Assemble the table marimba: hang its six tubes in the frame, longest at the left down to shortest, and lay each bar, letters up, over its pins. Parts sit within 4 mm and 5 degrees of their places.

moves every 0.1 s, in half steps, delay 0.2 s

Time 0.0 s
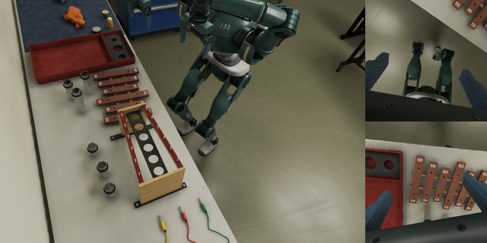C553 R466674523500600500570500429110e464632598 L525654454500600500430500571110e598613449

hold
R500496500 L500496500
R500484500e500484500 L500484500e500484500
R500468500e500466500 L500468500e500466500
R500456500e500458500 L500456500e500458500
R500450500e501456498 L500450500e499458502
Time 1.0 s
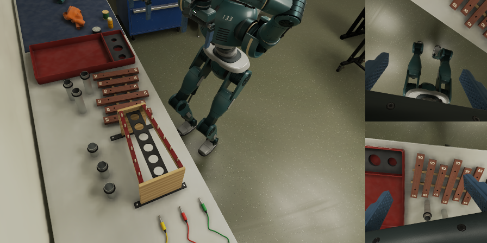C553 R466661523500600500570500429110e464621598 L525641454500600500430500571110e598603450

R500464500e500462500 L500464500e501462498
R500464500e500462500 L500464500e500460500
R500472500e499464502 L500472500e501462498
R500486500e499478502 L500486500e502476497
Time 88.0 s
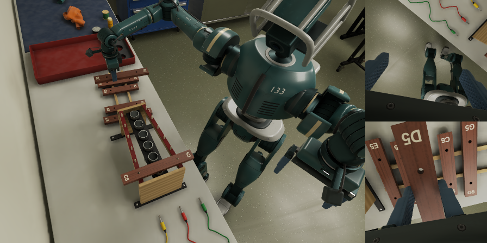C553 R440713465499600500462500593037e498647514 L581630307500600501423500564110e650597324

R546464386500498500500
R545466388500496500500
R548466387
R548468387
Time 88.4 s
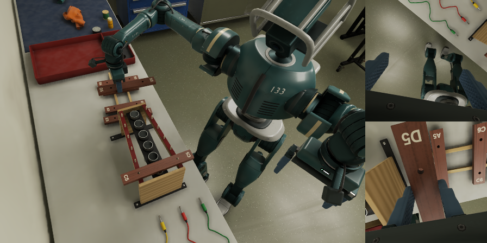C553 R451704441500600500461499592037e489648506 L581630307500600501423500564110e650597324

R546470386498498499500
R545472388e451496406 Le502500501
R546472386500498500500e457490400
R546474386500498500500e464490390
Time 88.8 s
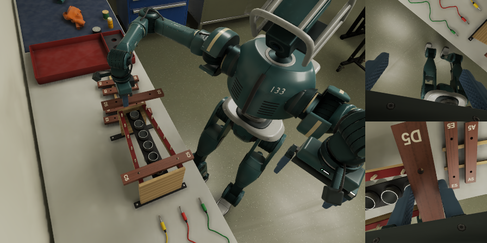C553 R462697416500600500459500591037e477650489 L581630307500600501423500564110e650597324

R548478387e472494389
R548484385500498500500e482494385
R549490383e492488381
R547502389498496499500e501498389
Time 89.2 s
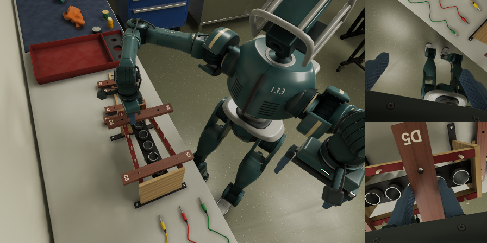C553 R472691391500600501458499591037e469648465 L581630307500600501423500564110e650597324

R542518400e509504402
R531534427
R514540461
R505530486
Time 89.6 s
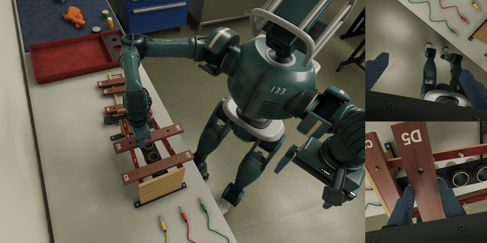C553 R483692366500600501456500590037e469647440 L581630307500600501423500564110e650597324

R501514498
R500502500
hold
hold
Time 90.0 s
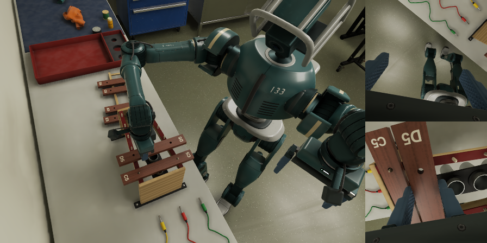C553 R485698361500600500456500590037e470650435 L581630307500600501423500564110e650597324

hold
hold
R501498503
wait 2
R500502500
R502512501502498501500
R504522501501498503500
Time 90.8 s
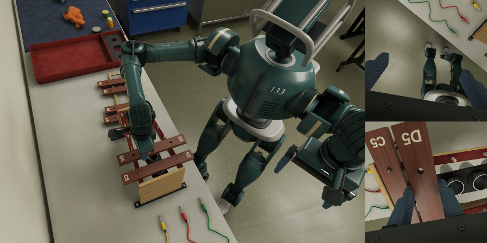C553 R485698361500600500456500590037e470650435 L581630307500600501423500564110e650597324

R504522501
R502518501
R500518500
R500520500
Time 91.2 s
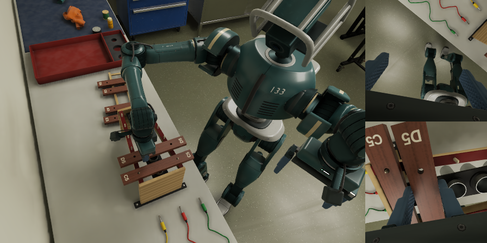C553 R486702361499600500455499589037e470651435 L581630307500600501423500564110e650597324

R500520500
R500518500500500500510
R500512500500500500507
hold
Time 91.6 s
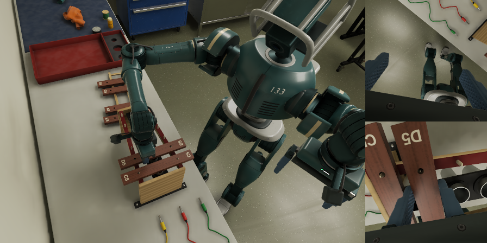C553 R486706361499600500455500589037e470653435 L581630307500600501423500564110e650597324

hold
hold
hold
R500474500
R498448503500500500508
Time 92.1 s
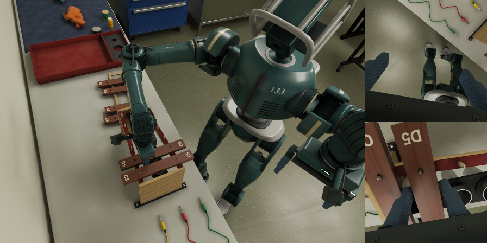C553 R486708361499600500455500589044e470654436 L581630307500600501423500564110e650597324

R491430520
R479426544500502500500
R466452571
R455482590501502498500
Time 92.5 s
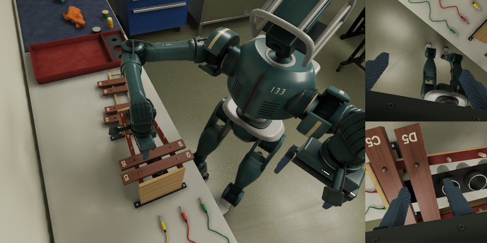C553 R484696365499600500455500589052e469650437 L581630307500600501423500564110e650597324

R451498600501504498500
R451500600
R452500598500502500500
R452502598500502500500
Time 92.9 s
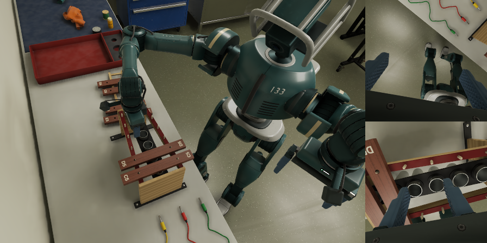C553 R474692384499600500458500591052e468648456 L581630307500600501423500564110e650597324

R451506600501504498500
R452508598
R453518596502502501500
R456528593502502501500
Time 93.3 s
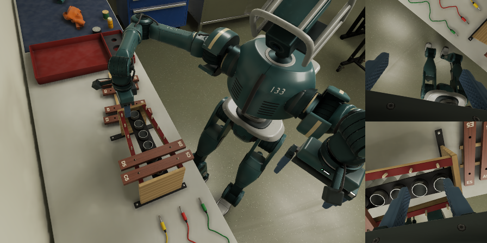C553 R463693406500600499460501591052e472649478 L581630307500600501423500564110e650597324

R456544589500504500500
R459558581
R465574568502502501500
R473586554502504501500
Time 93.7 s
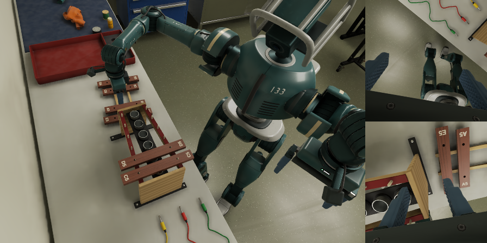C553 R453700426500600499461501592052e481650495 L581630307500600501423500564110e650597324

R480598540
R486604527500502500500
R494604513500502500500
R497600505
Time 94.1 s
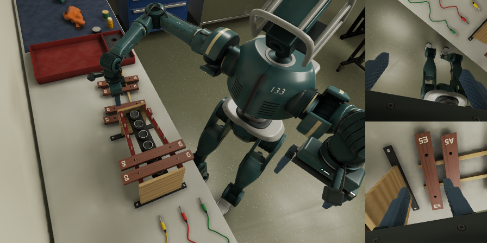C553 R448721437500600500463500593052e485650501 L581630307500600501423500564110e650597324

R499580502
R500556500
R500526500
hold
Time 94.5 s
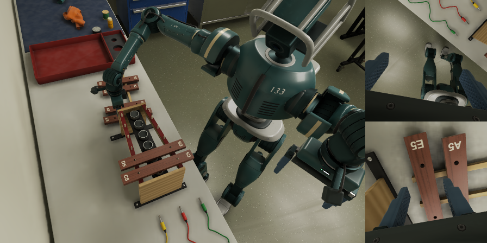C553 R447740438500600500464500593052e482652497 L581630307500600501423500564110e650597324

R500500500
hold
R501502498
R507512500500502500500
R512526501
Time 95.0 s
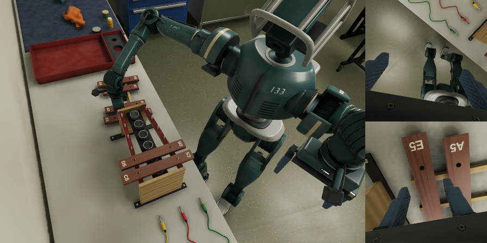C553 R447743438500600500464500593052e482653496 L581630307500600501423500564110e650597324

R513536502
R511540502
R506536502
R502530501
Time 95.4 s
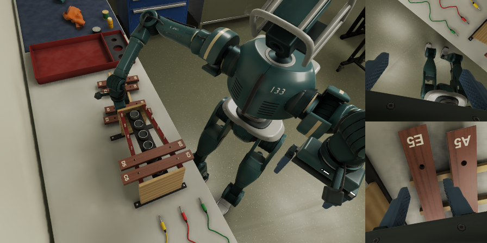C553 R449749439500600500465500594052e481654495 L581630307500600501423500564110e650597324

R500516500
hold
R500500500
R500500500502500501476
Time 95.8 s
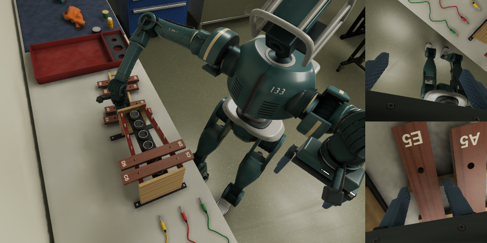C553 R450754439500600500465500594052e480656494 L581630307500600501423500564110e650597324

hold
hold
hold
hold
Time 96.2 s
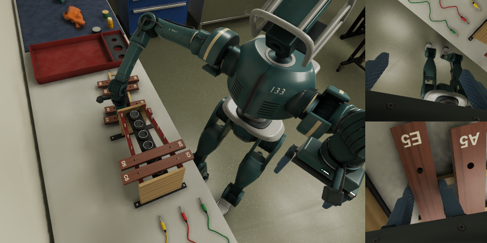C553 R450754439500600501465499594038e480656493 L581630307500600501423500564110e650597324

hold
R500474500
R500446500
R502420501
R503402499498500499500
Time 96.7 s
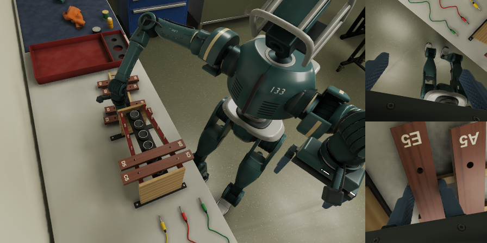C553 R450752439500600501465499594037e480656494 L581630307500600501423500564110e650597324

R501394498
R503392495
R507394486
R513396475500498500500
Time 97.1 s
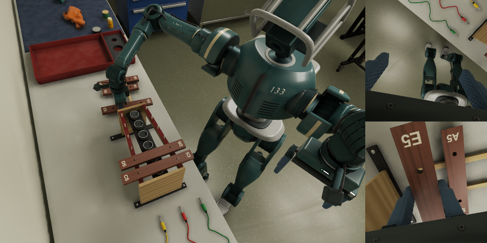C553 R450732439500600500465500594037e485650501 L581630307500600501423500564110e650597324

R520402460501496498500
R526412448501496498500
R533428431500496500500
R537444418
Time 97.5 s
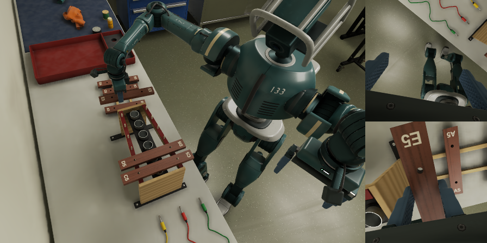C553 R453708433500600500463500593037e486649502 L581630307500600501423500564110e650597324

R541460409500496500500
R544474404e456506419
R545486402501496498500e460502414
R546492401e465504406
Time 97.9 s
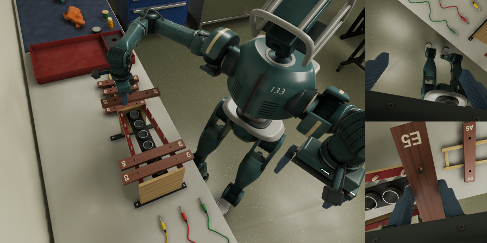C553 R461695416499600500461500592037e477651489 L581630307500600501423500564110e650597324

R546496401498498499500e473506409
R546498401497496501500
R544504404
R541512412500496500500
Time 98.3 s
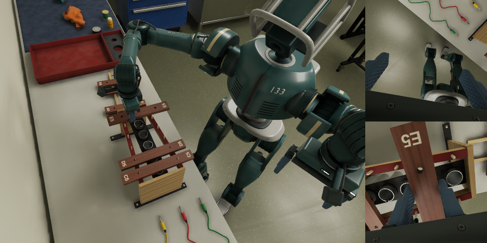C553 R471693395500600500459500591037e470652469 L581630307500600501423500564110e650597324

R531524437
R518530464
R506520487
R501506498
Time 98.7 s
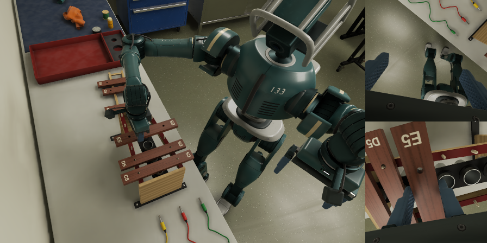C553 R480696376500600501456499590037e468654450 L581630307500600501423500564110e650597324

hold
hold
R501512498
R499524497
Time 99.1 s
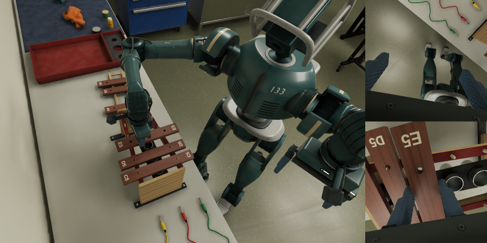C553 R481699374500600500456500590037e468655448 L581630307500600501423500564110e650597324

R499524497
R501518498500498500500
R500518500
R500518500
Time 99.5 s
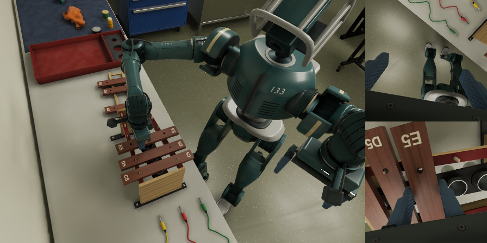C553 R481703374500600500456500590037e468657448 L581630307500600501423500564110e650597324

R500520500
R500520500500500500510
R500512500500500500507
hold
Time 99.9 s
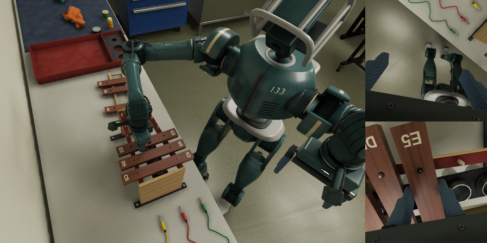C553 R481707374500600500456500590037e468658448 L581630307500600501423500564110e650597324

hold
hold
hold
R500476500
R499450504
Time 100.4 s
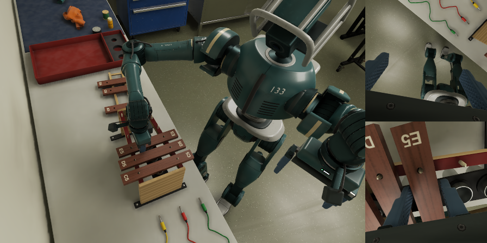C553 R481708374500600500456500590044e469659448 L581630307500600501423500564110e650597324

R491426523
R479418549500502500508
R465440580
R455470605501502498500
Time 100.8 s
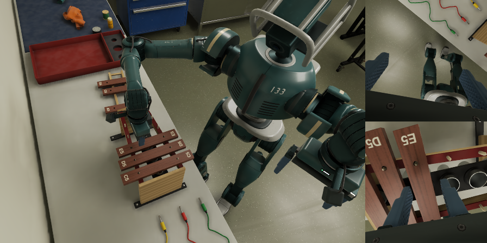C553 R480696377499600500456500590044e468655450 L581630307500600501423500564110e650597324

R451498614501502498500
R452516613501502498500
R452528613
R452536613500502500500
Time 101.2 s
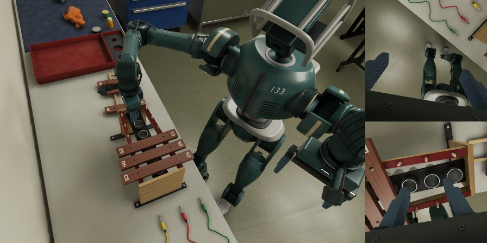C553 R469691400500600500457500590052e470652471 L581630307500600501423500564110e650597324

R453542611502504501500
R454544609
R454546606500502500500
R454548606500502500500e547486559
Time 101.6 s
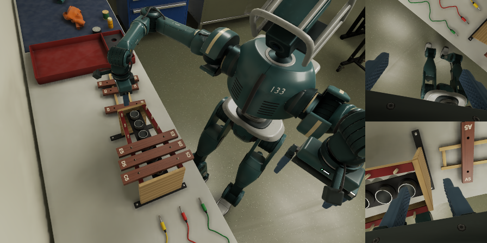C553 R459699425500600500459500591052e480650494 L581630307500600501423500564110e650597324

R454548606e545490548
R454548606500502500500
R454550606500504500500
R454550606
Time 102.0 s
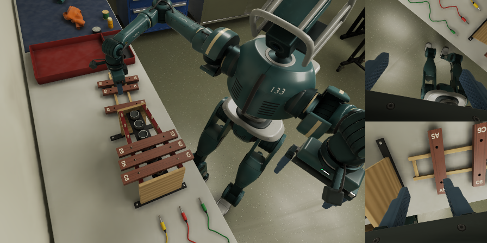C553 R448710448500600500460500592052e492647508 L581630307500600501423500564110e650597324

R455550608502502501500
R455550605502502501500
R455550605500502500500e503504502
R456552603500502500500e493512495
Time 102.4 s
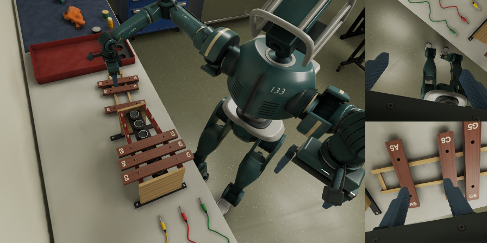C553 R438722472501600500462500593052e497644513 L581630307500600501423500564110e650597324

R459558591
R467564572501502503500
R481560542
R493548514
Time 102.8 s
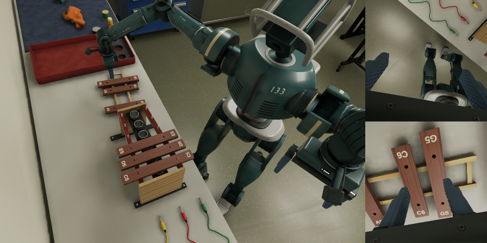C553 R428734494501600500464500593052e495646511 L581630307500600501423500564110e650597324

R499526502
hold
hold
hold
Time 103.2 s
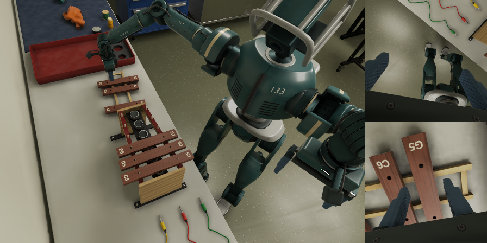C553 R427742497500600500464500593052e491648507 L581630307500600501423500564110e650597324

hold
R499502497
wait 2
R501500498
hold
R500500500
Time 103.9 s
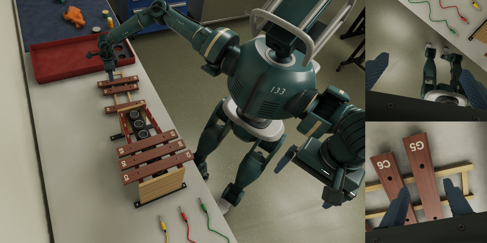C553 R427743497500600500464500593052e491649507 L581630307500600501423500564110e650597324

R502508501
R508520503
R511532502
R509540501
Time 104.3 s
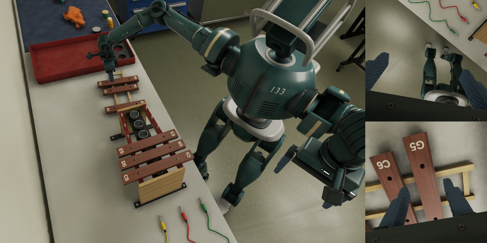C553 R427744497500600500464500593052e491649507 L581630307500600501423500564110e650597324

R506540502
R502532501
R500520500
R500508500
